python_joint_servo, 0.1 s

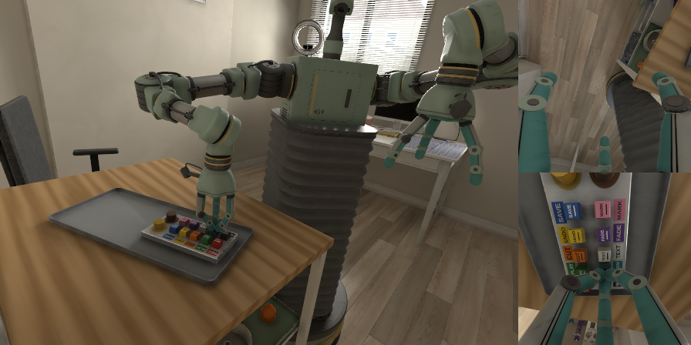R joints 65 69 -77 114 -134 100 76, 404 -377 55, 1 0 -100, -46 89 -1, 0, tips 0 -7 147, 6 4 147, -8 5 148. L joints 104 13 -90 78 -117 118 -64, 533 30 276, 0 0 -100, 0 -100 0, 142, tips 0 82 147, 71 -41 147, -71 -41 147. Torso joints 346. Base. Camera 986 -389 419, -92 17 -35, 15 98 10
right.servo_j([1.131, 1.212, -1.351, 1.993, -2.338, 1.745, 1.334])
right.gripper.move(0.000)
right.move_thumb(0.000, -0.007, 0.147)
right.move_index(0.006, 0.004, 0.147)
right.move_middle(-0.008, 0.005, 0.148)
left.servo_j([1.818, 0.225, -1.574, 1.363, -2.037, 2.054, -1.110])
left.gripper.move(0.142)
left.move_thumb(0.000, 0.082, 0.147)
left.move_index(0.071, -0.041, 0.147)
left.move_middle(-0.071, -0.041, 0.147)
torso.move(0.346)
base.move(0.000, 0.000, 0.000)

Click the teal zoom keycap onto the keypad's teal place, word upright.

right.servo_j([1.102, 1.201, -1.360, 1.973, -2.336, 1.712, 1.340])
right.move_thumb(0.000, 0.000, 0.143)
right.move_index(-0.003, -0.002, 0.142)
right.move_middle(0.001, 0.000, 0.142)
left.servo_j([1.818, 0.219, -1.578, 1.349, -2.036, 2.055, -1.119])
